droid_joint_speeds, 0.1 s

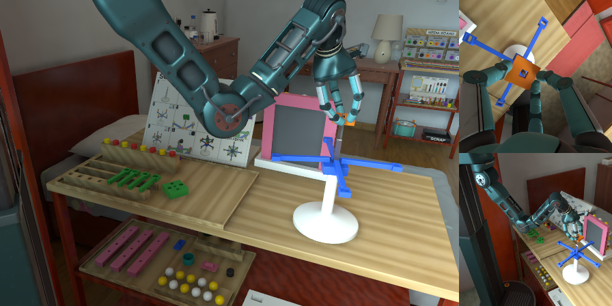R joints 9 31 108 26 -104 121, 584 -59 1090, 28 -25 -93, -55 -83 6, 34, tips 0 -53 154, 9 5 155, -11 6 155. Torso joints 771. Base. Camera 0 -605 1340, 43 80 -42, 89 -46 3

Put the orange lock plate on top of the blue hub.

[0.00, -0.19, -0.11, -0.02, 0.27, -0.14, 0.87, 0.000, 0.000, 0.000, 0.000, 0.000, 0.000, 0.000, 0.000, 0.000, 0.000, 0.000, 0.000, 0.00]
